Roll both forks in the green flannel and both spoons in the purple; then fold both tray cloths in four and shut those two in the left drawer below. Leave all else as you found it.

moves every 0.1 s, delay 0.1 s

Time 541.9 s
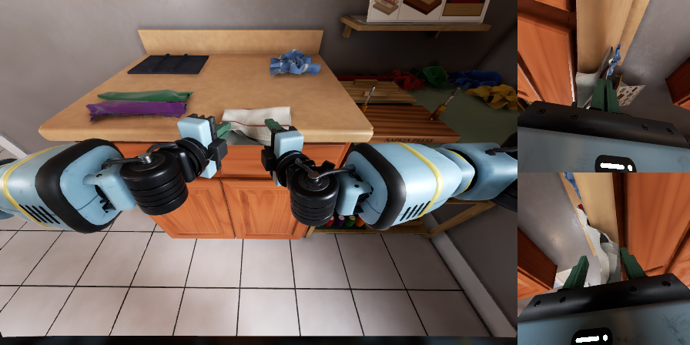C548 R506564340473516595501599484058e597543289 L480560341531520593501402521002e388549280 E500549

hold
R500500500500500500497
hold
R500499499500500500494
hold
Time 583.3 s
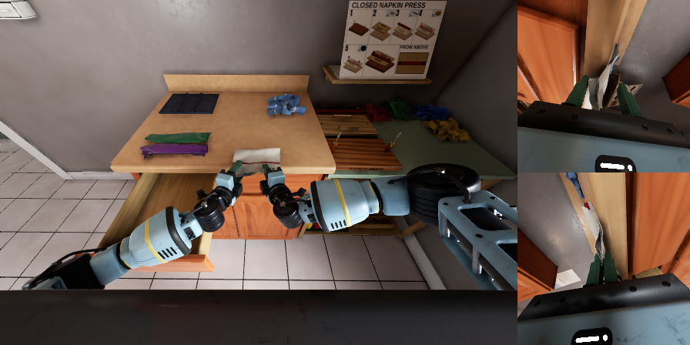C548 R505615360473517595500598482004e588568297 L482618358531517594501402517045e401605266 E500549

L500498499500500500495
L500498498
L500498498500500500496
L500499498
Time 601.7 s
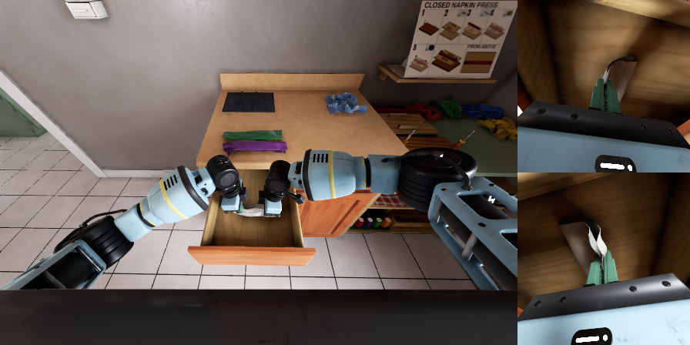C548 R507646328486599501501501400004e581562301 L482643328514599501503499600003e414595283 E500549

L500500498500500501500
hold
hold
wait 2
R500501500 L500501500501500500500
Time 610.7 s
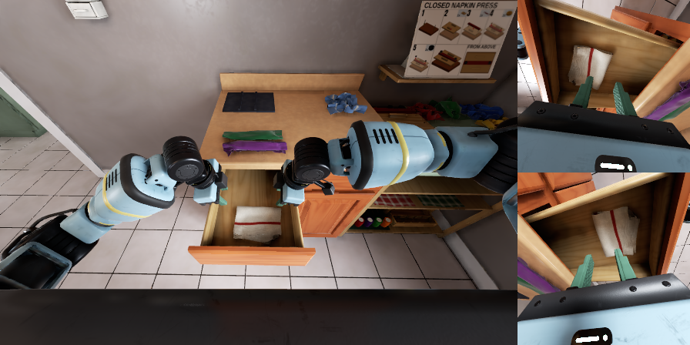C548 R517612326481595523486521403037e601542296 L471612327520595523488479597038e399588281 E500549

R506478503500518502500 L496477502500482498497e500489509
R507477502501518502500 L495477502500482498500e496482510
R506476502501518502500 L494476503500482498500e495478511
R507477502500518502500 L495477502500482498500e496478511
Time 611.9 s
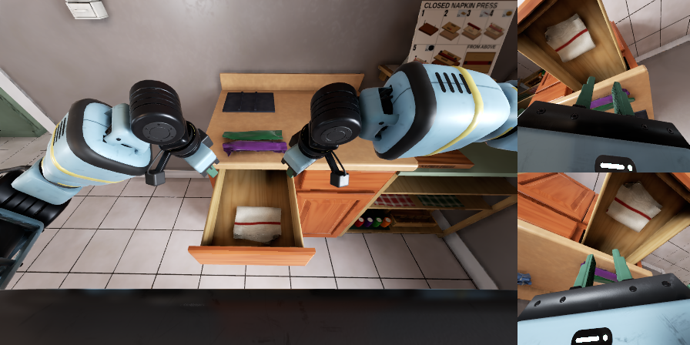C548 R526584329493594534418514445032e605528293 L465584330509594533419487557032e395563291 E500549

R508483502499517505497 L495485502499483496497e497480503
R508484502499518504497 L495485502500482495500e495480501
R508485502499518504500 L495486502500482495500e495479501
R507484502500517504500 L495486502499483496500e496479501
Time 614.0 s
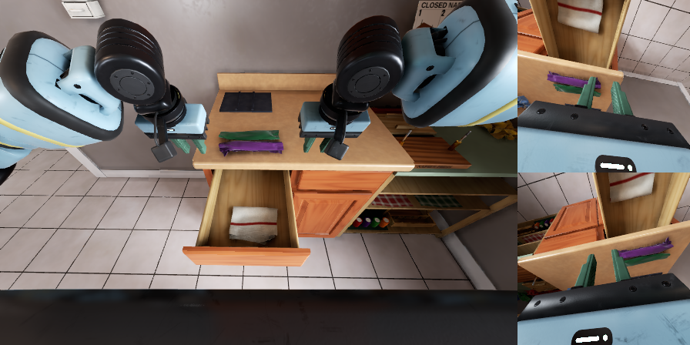C548 R534568330500594534400499500029e609521289 L461570331503594534400503502029e392542292 E500549

B502477500
B503474500
B503472500
B503470500
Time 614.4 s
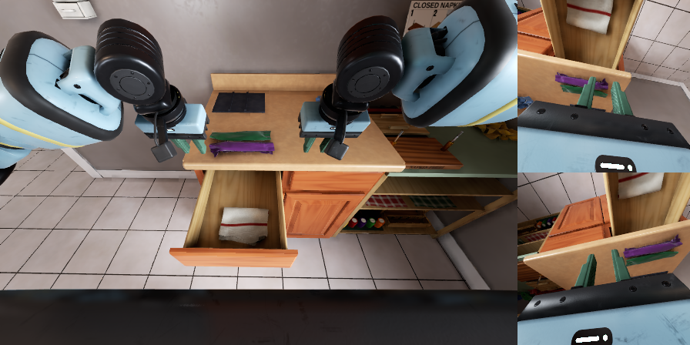C548 R534568330500594534400499500029e610521289 L461570331503594534400503502029e393542292 E500549

B503467499
B503465499
B503464500
B504463500
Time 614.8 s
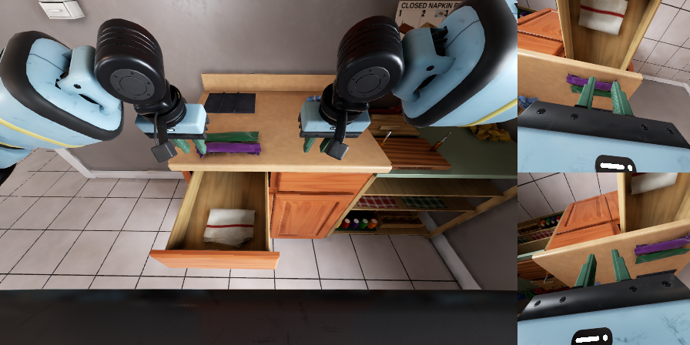C548 R534568330500594534400499500029e610521289 L461570331503594534400502502029e393542292 E500549

B504462500
B504462500
B504461500
R500500500 B504461500
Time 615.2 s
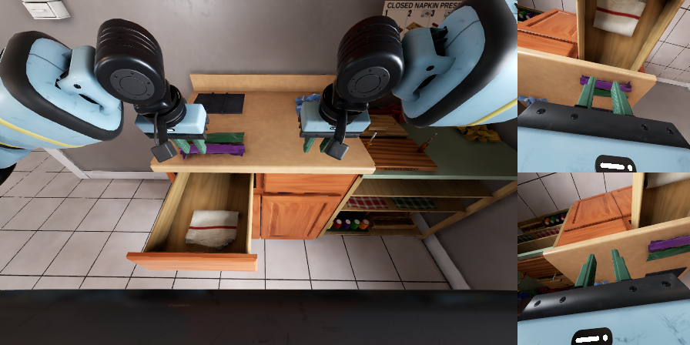C548 R534568330499594534400499500029e610521289 L461570331503594534400502502029e393542292 E500549

B504461500
B504461500
B503462499
B503463499
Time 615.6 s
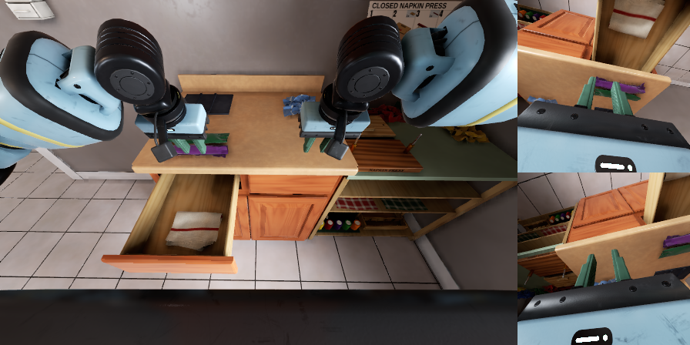C548 R534568331499594534400499500029e610521289 L461570331503594534400502502029e393542292 E500549

B504464500
B504465500
B503467500
B503470500
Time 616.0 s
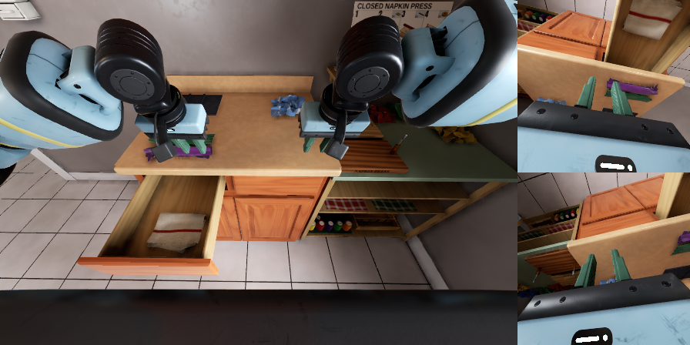C548 R534568330499594534400499500029e609521289 L461570331503594534400502502029e392542292 E500549

B503472500
B502474500
B502477500
B502480500
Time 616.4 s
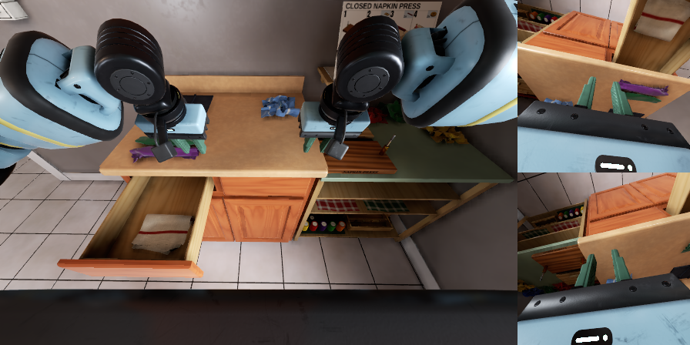C548 R534568330499594534400499500029e609521289 L461570331503594534400502502029e392542292 E500549

B502483500
B502486500
B501489500
B500492500
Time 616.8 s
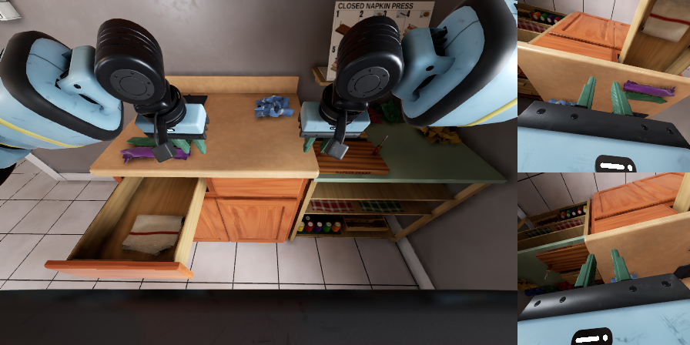C548 R534568331499594534400499500029e608521289 L461570331503594534400502502029e391542292 E500549

B500495500
B502497500
B509497500
B520494500
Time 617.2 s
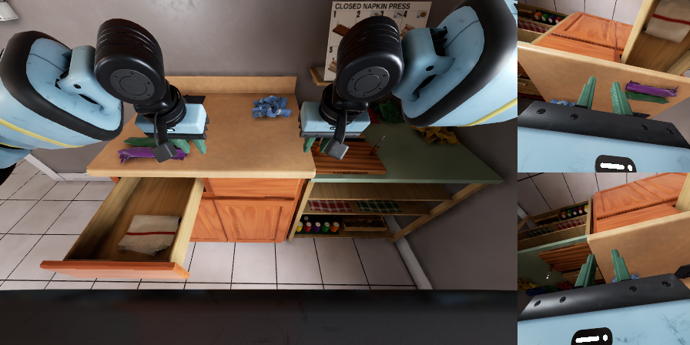C548 R534568331499594534400499500029e608521290 L461570331503594534400502502029e391542293 E500549

B532490500
B543487500
B551484500
B557482500
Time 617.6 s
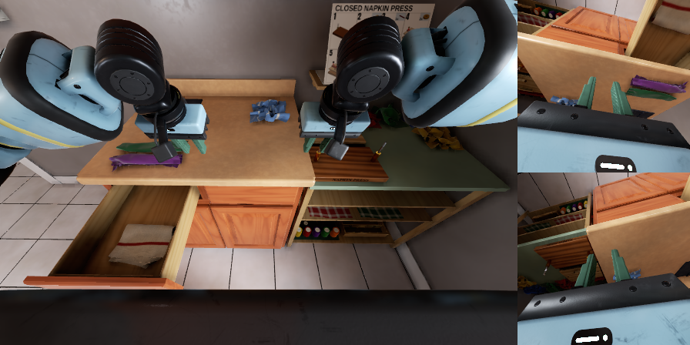C548 R534568331500594534400499500029e609521292 L461570331503594534400502502029e392542295 E500549

B560481500
B561481500
B559481500
B553483500
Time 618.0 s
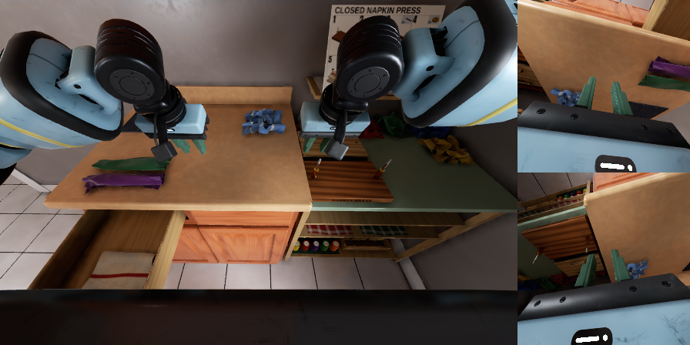C548 R534568330499594534400499500029e609521292 L461570331503594534400502502029e392542295 E500549

B545486500
B536489500
B525492500
B512496500
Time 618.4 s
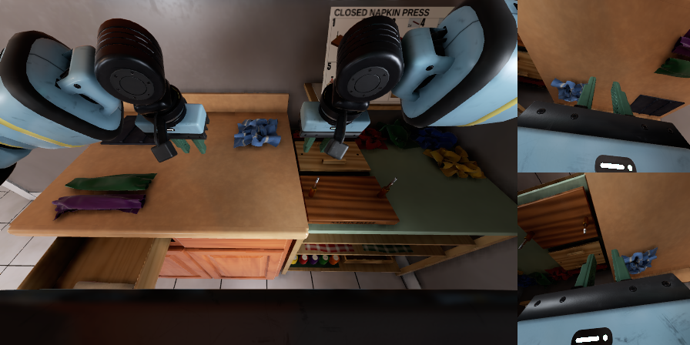C548 R534568330499594534400499500029e608521289 L461570331503594534400502502029e391542292 E500549

hold
hold
hold
hold
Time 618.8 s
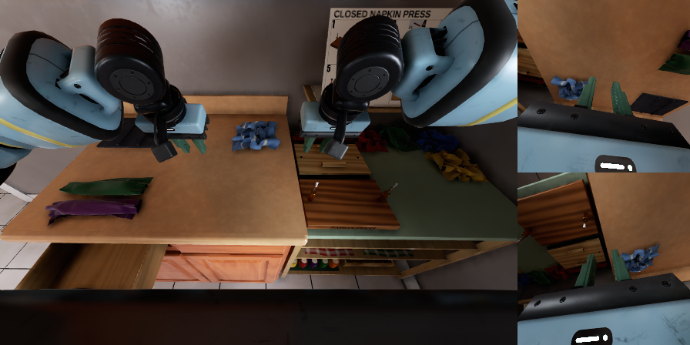C548 R534568331499594534400499500029e608521290 L461570331503594534400502502029e391542292 E500549

hold
hold
hold
hold
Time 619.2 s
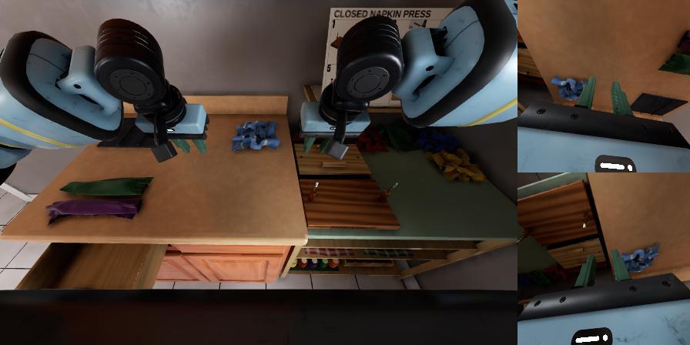C548 R534568331499594534400499500029e608521289 L461570331503594534400502502029e391542292 E500549

hold
R500501502 L500501502
R498504507500501500500 L501504506
R496508513 L503508513
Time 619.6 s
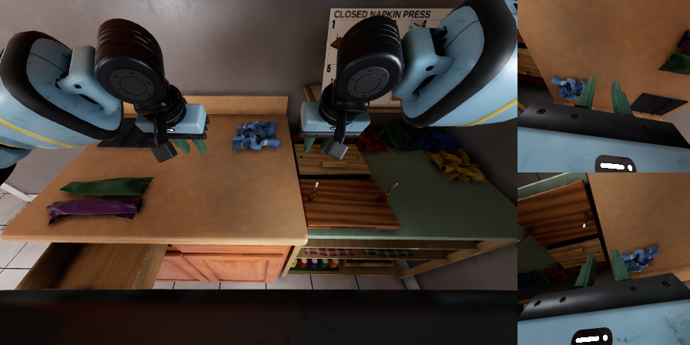C548 R533568331500594534400499500029e607521290 L461570332503594534400502502029e391543292 E500549

R494513521500502500500 L505513521
R492516527500504500500 L507516527
R491519531500505500500 L507518531
R491520533500504500500 L507519533
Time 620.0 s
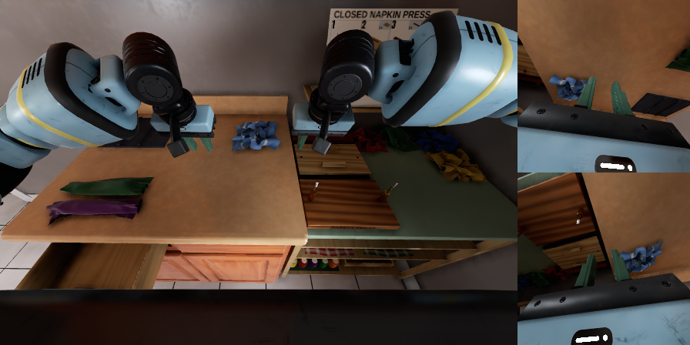C548 R531574341501594534400499505029e601525294 L463576342503594534400502502029e396546295 E500549

R491521534501504500500e479509512 L507520533
R490521535501505500500 L508520534
R490520535501505500500 L508520534e518505508
R490520534500504500500 L508520535e520504508
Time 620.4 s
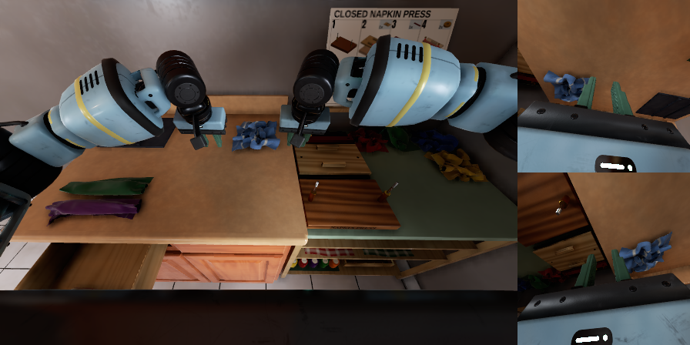C548 R526583355504594534401500512029e590530300 L466585356502594534400502502029e403549298 E500549

R491521534500504500500 L508520534e521505508
R491521534501505500500 L508520533
R491518532501504501500 L507518531501499499500
R491517529501504501500 L507516529
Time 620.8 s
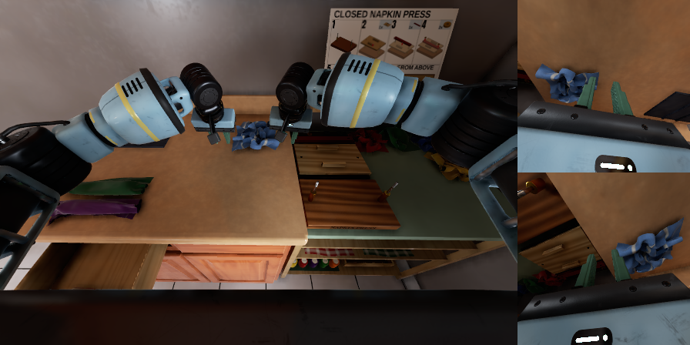C548 R522592370506594533402500519029e578536304 L469594370502594534400502502029e413552302 E500549

R493514524501503500500 L506513524
R495509517501502500500 L504509517
R497504509 L502505509500500500500
R499501503
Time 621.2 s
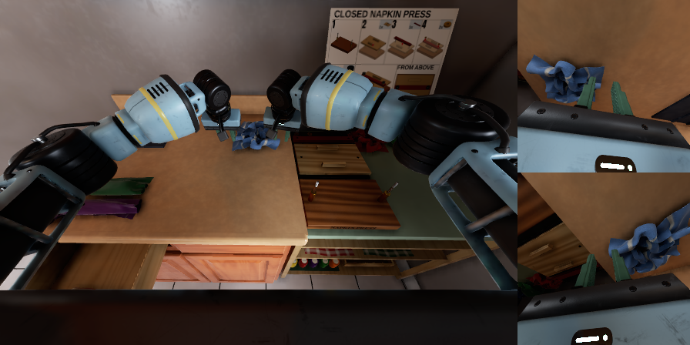C548 R520598379507594533403499523029e569540305 L471600379502594534400502501029e420553303 E500549

R500500500500500500500
hold
hold
hold
hold
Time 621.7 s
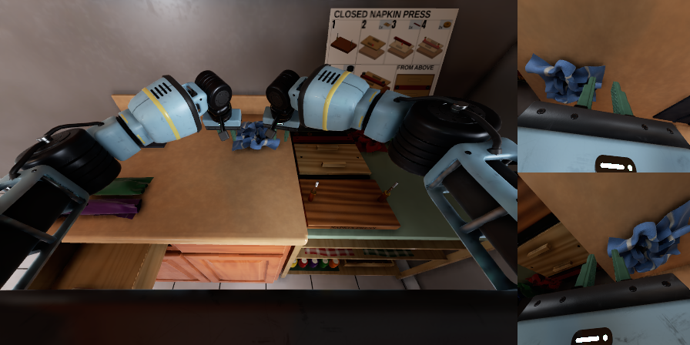C548 R520598379507594533403499523029e569540305 L471600380502594534400502501029e421553303 E500549

R500498500 L500498500
hold
R500498500e503500503 L500498500e496503503
Re505504505 Le495507505
R500500500e506508505 Le494511506
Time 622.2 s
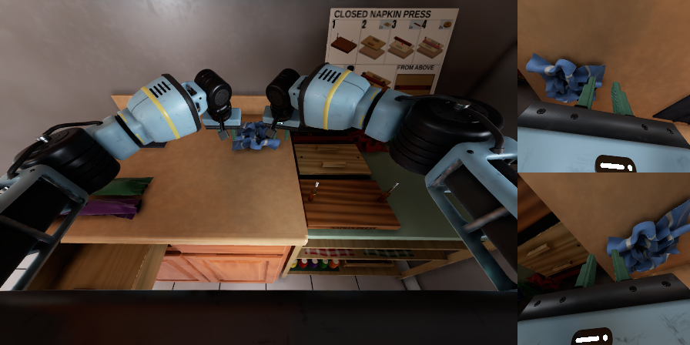C548 R520596378507594533403499523029e570539305 L471597378502594534400502501029e419553303 E500549

Re506506504 L500494501e495509505
Re505510505 Le496513506
Re505510504 L500498500e497513506
R500499500e504512504 L500500500e497513505
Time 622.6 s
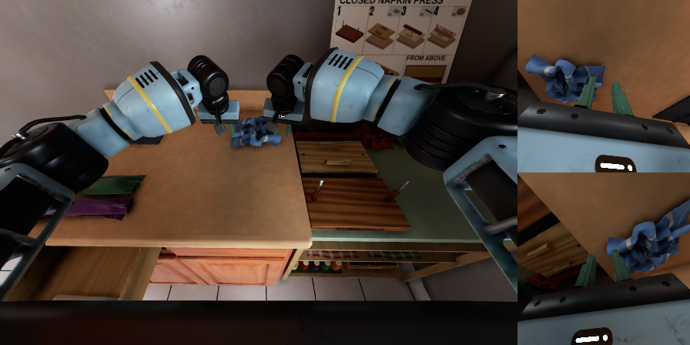C548 R520586373507594533403499523029e572534302 L471588373503594534400502501029e418549301 E500549

R500498500e503511503 Le498512505
Re502511503 L499500499e499512504
R500500500e501510502 Le499510503
Re500509502 L500500500e500509503
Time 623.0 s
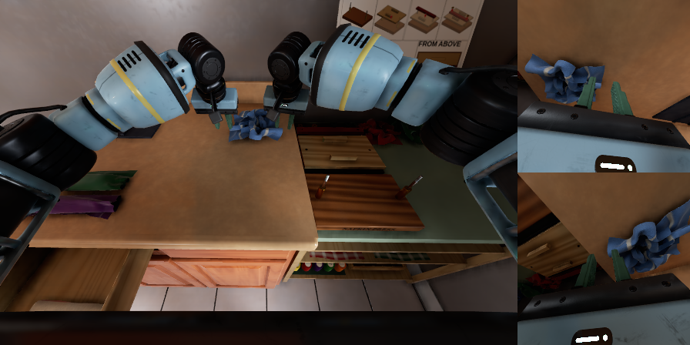C548 R520576369507594533403499523029e573529299 L471578370503594534400503501029e417544299 E500549

R500502500e500509502 Le500510503
Re500507501 Le501507503
R500501500e500505501 L500500500e500505502
Re500503500 Le499503500
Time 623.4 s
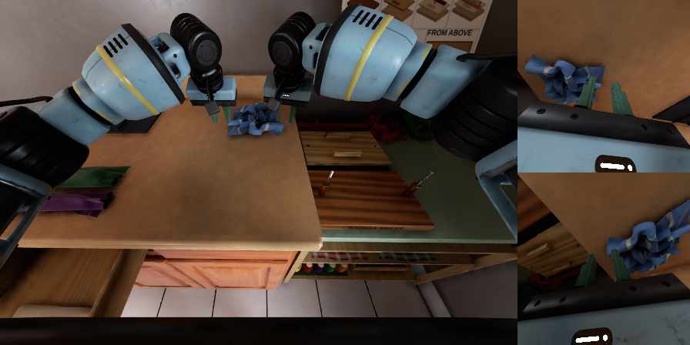C548 R520570367507594533403499523029e574525298 L471571367503594534400503501029e417540298 E500549

hold
hold
hold
hold
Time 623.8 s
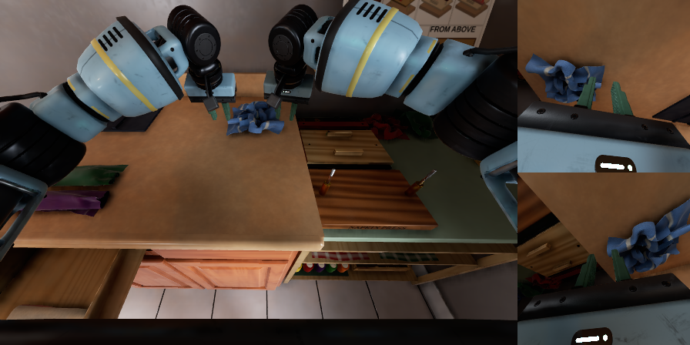C548 R520569367507594533403499523029e574525297 L471571367503594534400503501029e417540298 E500549

hold
R499504503 L500504503
R498507506 L501508507500501501500
R497511510499499500500 L502513510500502501500
R496513513499498500500 L503516512499503500500
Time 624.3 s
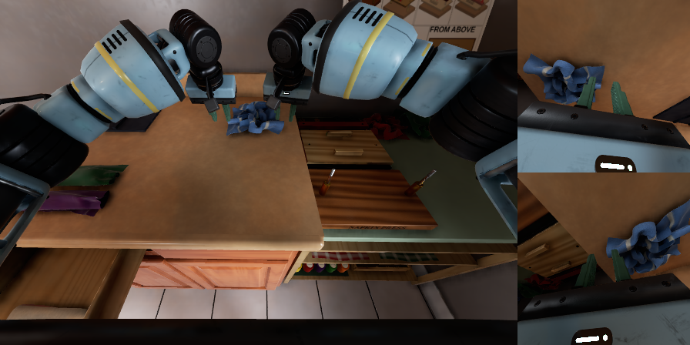C548 R519571369507594533403499523029e571527298 L471573369502594534400502502029e419541298 E500549

R495515513 L503518513499503500500
R496516513500498500500 L503518514499502500500
R497517513499498500500 L503518513499502500500
R497516511 L502518511499501500500
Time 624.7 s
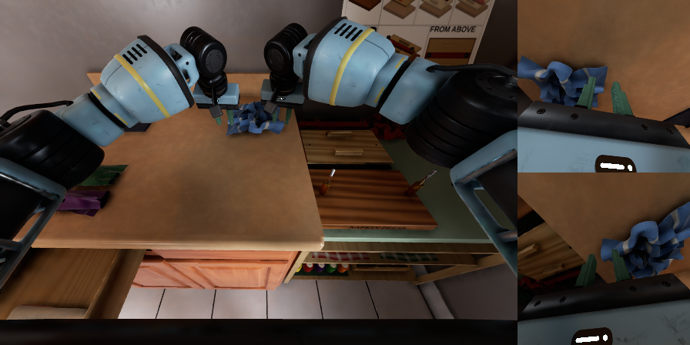C548 R518578374506595532402499520029e564531299 L472581375504595532400502506029e424543299 E500549

R497513508499500500500 L501515508499501500500
R499509506 L501510506
R500506503 L501505503
hold
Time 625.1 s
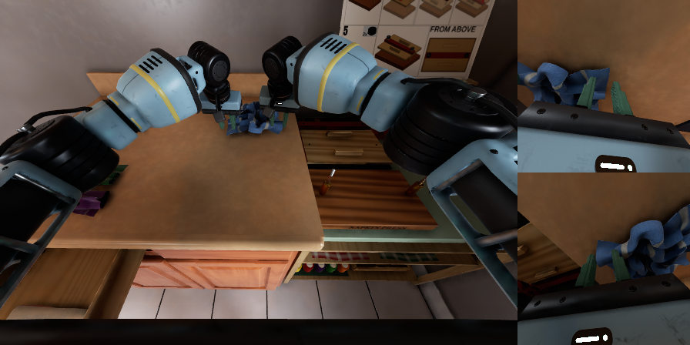C548 R517583378506595531402500519029e560534299 L473586378504595531400502507029e427545299 E500549

hold
hold
R500500500 L500501500
R500502501
R501504502 L500502500
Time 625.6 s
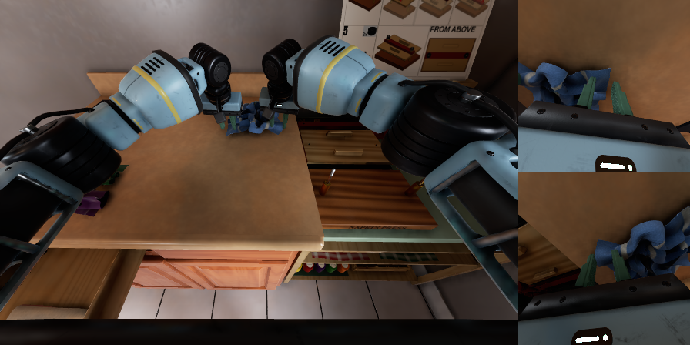C548 R517583378506595531402500519029e560534299 L473587378504595531400502507029e427545299 E500549

R501505502499500501500 L500503500499499500500
R502505501 L500503500
R502505501 L501502499500500499500
R501504501
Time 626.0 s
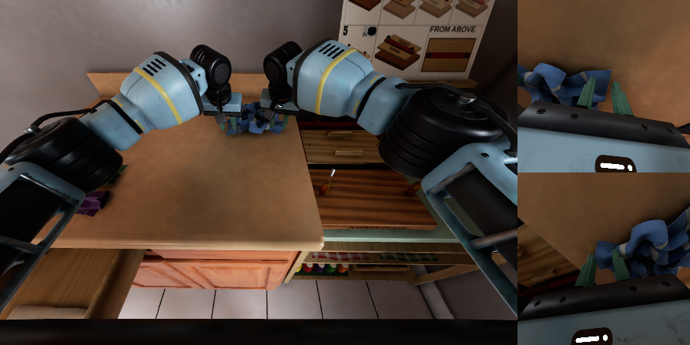C548 R517585378505595530402499519029e560535299 L473588378504595530400502506029e427546299 E500549

hold
hold
hold
R500501500 L500501501
L500502501
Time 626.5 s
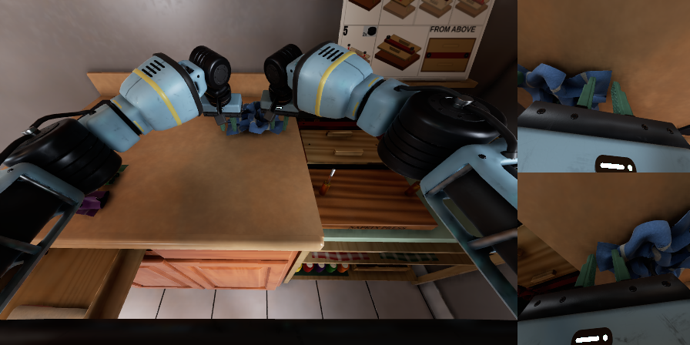C548 R517586379505595530402499519029e560536299 L473588378505595531400503506029e427546299 E500549

R500502501 L500503501
R500502501 L500503501
R500502501 L500503501
L500503501
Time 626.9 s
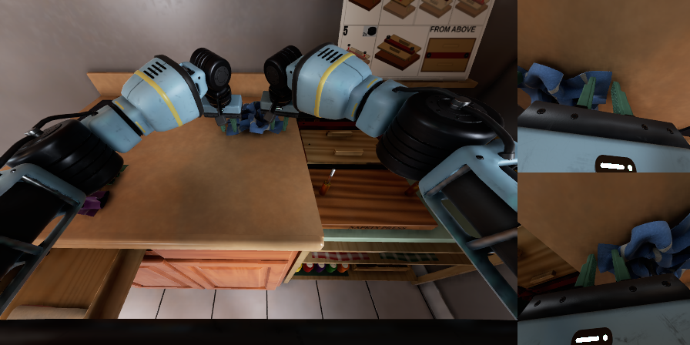C548 R517587379505595530402499519029e559536299 L473589378504595531400503506029e428547299 E500549

R500501500 L500503501
hold
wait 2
R500501501 L500502500
R501502501 L500502501
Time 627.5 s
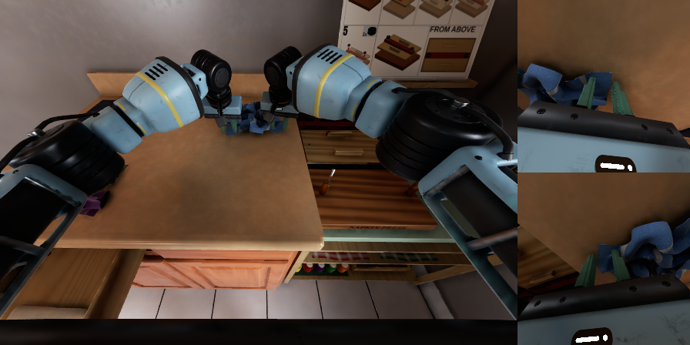C548 R517587379505595530402499519029e559536299 L473590378505595531400503507029e428547299 E500549

L500503501
R500502501
hold
hold
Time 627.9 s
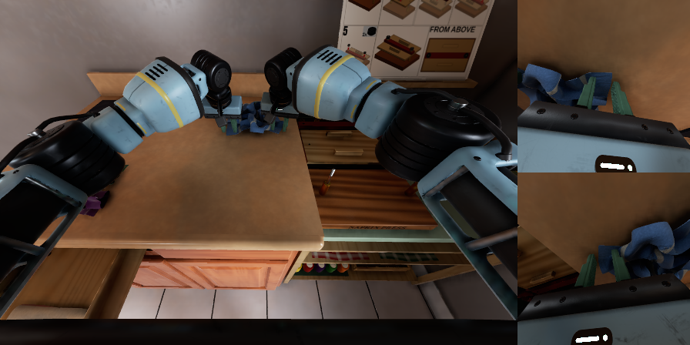C548 R517588379505595530402499520029e559537300 L473590379505595531400503507029e428547299 E500549

hold
hold
R500502501
L500504501
R500503501
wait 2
R500503501500500499496 L500504501499500500496
hold
L500504501
